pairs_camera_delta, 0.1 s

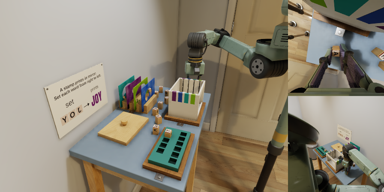R 244 -27 913, 4 90 44, -99 -2 12, 19. Base. Camera 420, -3 -90 -44

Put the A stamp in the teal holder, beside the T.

position x=+0 y=-1 z=+0 grip=-4 | base forward=+0 left=+0 turn_left=+0.0
